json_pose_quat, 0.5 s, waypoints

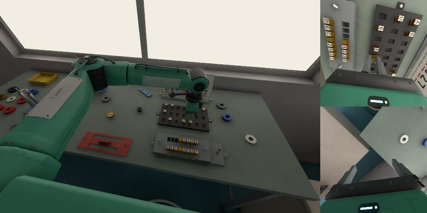R 428 -549 231, -1 0 -100, 58 81 -1, 110. L 548 -58 88, 1 0 -100, 100 -1 1, 15. Base. Camera 134 11 564, 69 12 -72, 17 -99 0
{"right": {"position": [0.428, -0.549, 0.231], "rotation": [0.002, -0.307, -0.952, 0.003], "gripper": 0.110}, "left": {"position": [0.548, -0.058, 0.088], "rotation": [0.004, 0.712, 0.702, 0.006], "gripper": 0.015}, "base": [0.000, 0.000, 0.000]}

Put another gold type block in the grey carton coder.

{"right": {"position": [0.429, -0.549, 0.231]}, "left": {"position": [0.454, -0.011, 0.085], "rotation": [0.000, 0.712, 0.703, 0.005], "gripper": 0.009}}
